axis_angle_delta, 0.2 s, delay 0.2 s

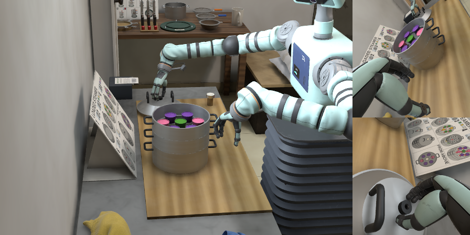R 582 -408 76, 0 -1 -100, 61 79 0, 35, tips 13 16 104, 18 62 105, 4 65 105. L 412 322 253, 0 0 -100, -57 82 0, 56, tips 12 -5 104, 18 -73 106, 4 -74 105. Base. Camera 704 1670 999, -8 -89 -44, -100 9 1

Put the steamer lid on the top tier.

right position: 0.1 0.1 0.1; gripper: 3.4; thumb: 0.0 0.1 0.0; index: 0.0 -0.1 0.0; middle: 0.0 -0.4 0.0
left position: 0.0 0.0 0.0; thumb: 0.0 0.0 0.0; index: 0.0 0.0 0.0; middle: 0.0 0.0 0.0
